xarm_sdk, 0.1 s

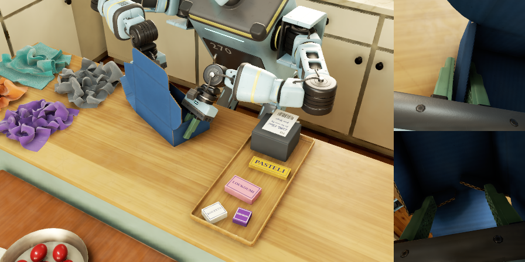R 482 -81 77, 2 10 -99, 96 -26 -1, 67. L 558 115 33, 60 -16 -78, -27 -96 -1, 15. Base. Camera 1413 816 987, -60 -46 -65, -60 80 -1
right.set_servo_cartesian([482.4, -81.4, 76.7, -179.5, -6.1, 74.7])
right.set_gripper_position(521)
left.set_servo_cartesian([558.3, 115.3, 33.3, -179.4, -38.4, -16.1])
left.set_gripper_position(116)
base.move(0.0, 0.0, 0.0)

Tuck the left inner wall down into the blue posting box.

right.set_servo_cartesian([479.0, -80.8, 62.7, -178.6, -5.6, 74.8])
right.set_gripper_position(528)
left.set_servo_cartesian([558.8, 116.2, 25.4, -179.3, -37.9, -16.1])
left.set_gripper_position(93)
base.move(0.0, 0.1, 0.0)
